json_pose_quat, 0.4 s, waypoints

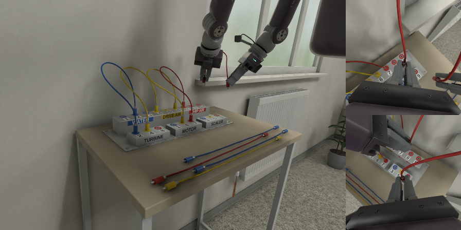R 502 -191 180, 43 38 -82, 71 -71 4, 11. L 588 -133 187, 45 -41 -80, -74 -67 -8, 11. Base. Camera 10 507 284, 73 -62 -30, -63 -78 6
{"right": {"position": [0.502, -0.191, 0.180], "rotation": [0.097, -0.878, -0.371, -0.285], "gripper": 0.011}, "left": {"position": [0.588, -0.133, 0.187], "rotation": [0.095, 0.861, -0.396, 0.305], "gripper": 0.011}, "base": [0.000, 0.000, 0.000]}

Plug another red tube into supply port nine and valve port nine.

{"right": {"position": [0.530, -0.190, 0.107], "rotation": [0.156, -0.840, -0.386, -0.347], "gripper": 0.000}, "left": {"position": [0.635, -0.163, 0.125], "rotation": [0.158, 0.839, -0.392, 0.344], "gripper": 0.000}}
